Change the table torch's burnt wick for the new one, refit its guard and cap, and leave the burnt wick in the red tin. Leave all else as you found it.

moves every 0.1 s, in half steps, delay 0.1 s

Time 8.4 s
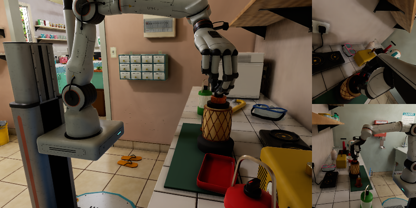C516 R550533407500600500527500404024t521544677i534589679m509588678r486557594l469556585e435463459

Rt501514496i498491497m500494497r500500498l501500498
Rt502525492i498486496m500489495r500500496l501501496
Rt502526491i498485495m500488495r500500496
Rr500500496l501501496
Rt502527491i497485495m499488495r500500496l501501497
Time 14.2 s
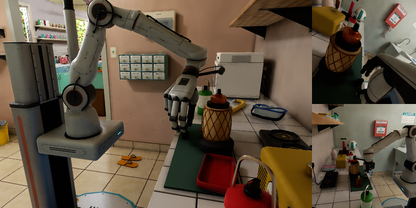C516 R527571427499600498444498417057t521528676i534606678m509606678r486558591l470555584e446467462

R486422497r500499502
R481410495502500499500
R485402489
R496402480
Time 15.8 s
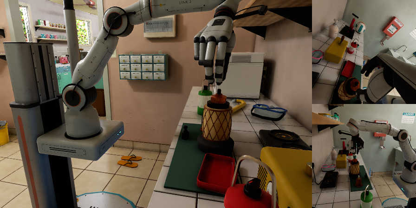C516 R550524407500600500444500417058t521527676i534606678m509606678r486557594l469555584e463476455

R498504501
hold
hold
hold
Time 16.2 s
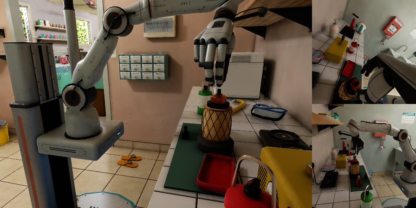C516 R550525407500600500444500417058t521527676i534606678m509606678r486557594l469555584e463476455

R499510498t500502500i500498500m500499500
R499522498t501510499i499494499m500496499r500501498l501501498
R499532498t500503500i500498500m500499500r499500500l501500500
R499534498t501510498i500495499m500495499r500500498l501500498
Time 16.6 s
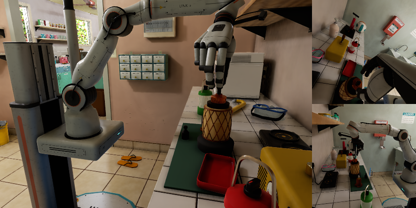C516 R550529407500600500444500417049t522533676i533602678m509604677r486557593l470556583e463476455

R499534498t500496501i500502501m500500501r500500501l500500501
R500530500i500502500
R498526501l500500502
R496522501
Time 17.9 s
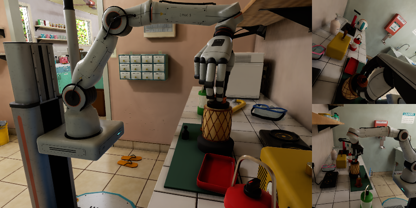C516 R551539407500600500444500417043t522534677i533599678m509598678r486557594l470556585e462475455

Ri500496500m500500499
Rt500508499i500498500m500496499
Rt501522495i499492498m499488497r500500497l501500497
Rt503534490i498486496m499483495r500500496
Ri498485496m499484494r500500496l501501496
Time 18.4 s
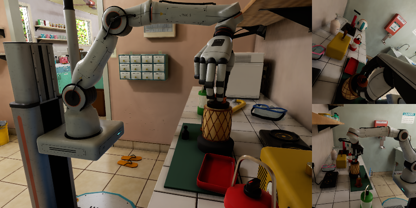C516 R551539407500600500444500417040t521535677i534596678m509596678r486557593l470556584e462475455

Rt503533490i498485496m500483494r500500496l501501496
Rt502527493i499488497m500486496r500500496
Rr500501496l500501497
Rr500501496l500501497
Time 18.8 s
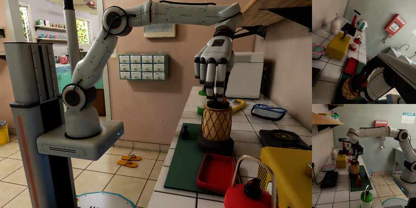C516 R551539407500600500444500417038t521536677i533595678m509596678r486557588l470557579e463475455

Rm499486495r499501496l500501497
R498504501500498500500r499501496l500501497
R498510501500494500500
R498510501502480499500t502529491i498487496m500485495r500501497l500501498
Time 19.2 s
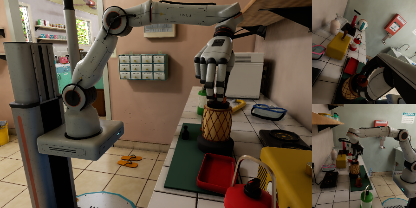C516 R551539407500600499445499417038t522536677i534595678m509596678r486558583l469558575e462475455

R498508501502464499500t502533490i498485496m500484495r500502498l500501498
R498508501500446500500t503536488i498484495m500482494
R498508501500432500500t503538487i498483495r499502499
R496508501499426498500
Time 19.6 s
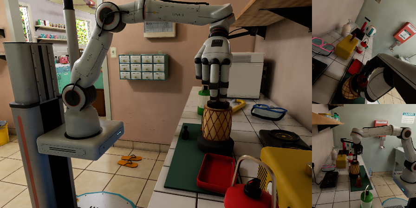C516 R551539407500600500468500405038t521536677i534594677m509595678r486560580l469559572e454470457

R498506501499424498500
R498506501499424498500
R496506501499426498500
R496506501501426497500
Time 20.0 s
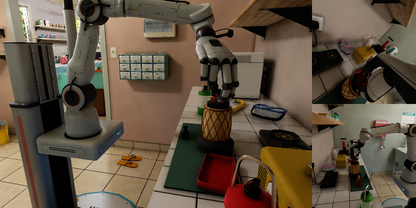C516 R551539407499600500524500403038t521536676i534594677m509595678r485561579l469560572e437464458

R498506501501426497500
R497506499501434497500
R496504500501442497500
R496504500501448497500
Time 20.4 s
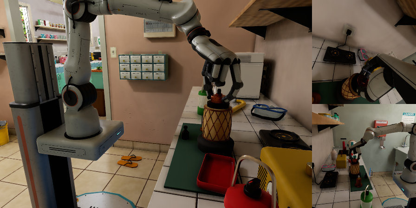C516 R551539407499600500571501430038t522536676i534594677m509595678r485561580l469560572e426462459

R497502499499450498500
R497500499500450500500
R497500499502450499500
R497500499502450499500
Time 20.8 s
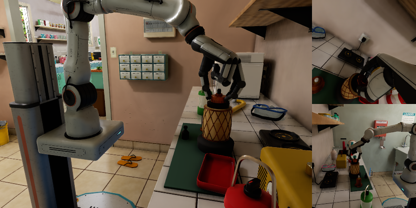C516 R551539407499600499593500463038t522536676i534595678m510596678r485561580l469560572e425461458

R497498499502450499500
R497498499502446499500
R497496499502442499500
R497496499502440499500
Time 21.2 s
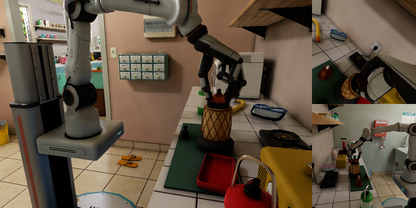C516 R551539407500600499600500502038t522536676i534595678m510596678r485561580l469560572e429462454

R497496499503434501500
R499496498503428501500
R499496498503426501500
R497496499501424502500
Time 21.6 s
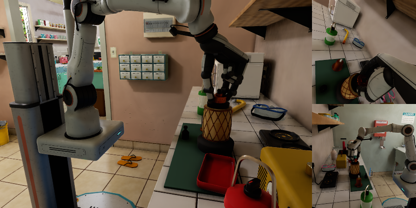C516 R551539407500600499587500550038t522536676i534595678m510596678r485561580l469560572e439466445

R497496499501424502500
R497496499501428504500
R497496499501438504500
R499496498501450504500t503530491i497486496m499484494
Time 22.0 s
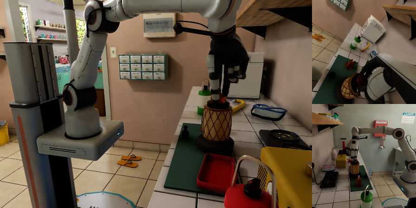C516 R551538407501600499546500589038t522536676i534595678m510596678r485561580l469560572e454475435

R498496501501472504500t501512498i499494499m500494498
R498498501501490502500t500499500i501500500m500501500
Rt499499500i500501500
Rt499499500i500502500m500502500
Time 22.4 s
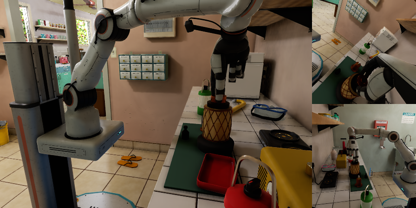C516 R551538407501600500524500597040t523535677i535596678m510597678r485561580l469560572e461481431

Rt499499500i500502500m500502500
R498498501t499496500i500504500m500504500r500499501l500499501
Rm500504500r500500505l501498505
Rt500498500i499502500m500502500r500498505l501498504
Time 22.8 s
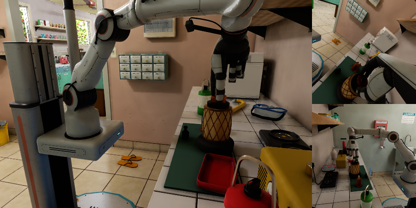C516 R551538407500600500524500597046t522533677i535599678m510600678r485560580l468559572e462482431

Rr500498510l501498507
R498498501500502500500t500499500i499502500m499501500l500500505
R498498501500522500500t500495500i500505500m499505500r500499507l500500504
R498498501500548500500i500505500l501500502
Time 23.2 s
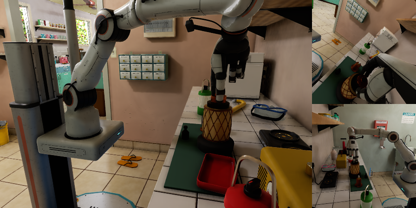C516 R551538407500600500525500597050t522530677i534602678m509602678r486558590l469557580e462482431

R496496501499566498500t500497500l501500502
R496496501499578498500r500500501l501500502
R496496500499582496500l501499502
R497496499499582496500
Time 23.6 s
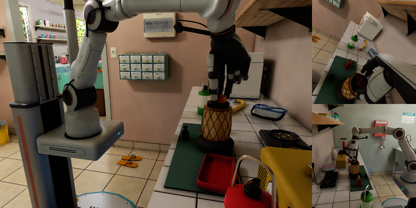C516 R551538407498600500565501576060t521526677i534607678m509607678r486557593l469557583e449472438

R498496501499578496500
R496496501498572494500
R496496501498564494500
R496496501499560496500
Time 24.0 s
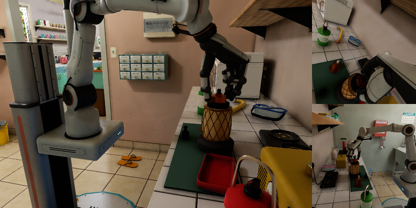C516 R551538407499600501596501526060t521526677i534607678m509607678r486557594l470556584e435464449

R498498501497556499500
R498498501497554499500
R499498503497550499500
R499496503497550499500
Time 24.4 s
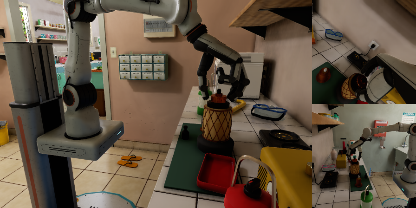C516 R550539407499600501598501483060t521526677i534607678m509607678r486557594l470556584e427462456

R498498501497550499500
R498498501497550499500
R500500500498550501500
R501498502500550500500
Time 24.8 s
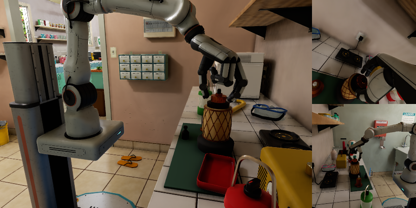C516 R550538407500600501585500447060t521526677i534607678m509607678r486557594l470556584e424461459

R500498500500558500500
R498500501498568501500
R500500500499576503500
R500500500499582503500
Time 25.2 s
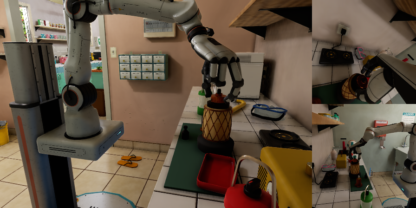C516 R550538407501600501553500415060t521526677i534607678m509607678r486557594l470556584e428462459

R500500500499586503500t500503500i500497500m500496500
R500500500499586503500t500505500i500498500m500497499
R499500498501586504500t500501500i500499500
R499502498501578504500t500504499i500498499m500497499
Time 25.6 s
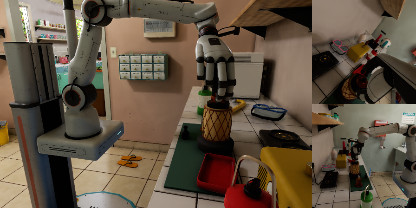C516 R551538407502600500491500400055t521529677i534605678m508604678r486557594l470556584e445466458

R498502501501566504500t501515497i499492499m500492498r500500497l500500498
R498502501501542502500t500503500i500497500m500498500r501500500l500500501
R497500499501518502500t500497501i500497501m500497501r500500501l500500501
Rt501501500i501500500m500500501r500500501
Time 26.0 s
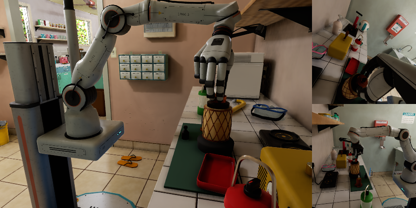C516 R551538407501600500446500416043t521535676i533600677m508599677r486557592l469556583e461475455

R497500499t502518496i499492498m500492498r500500497l501500497
Rt503532491i498485496m500486495r500500496
Rt503536489i498484496m500485494r500500496l501501496
Ri498484496m500485494r500500496l501501496
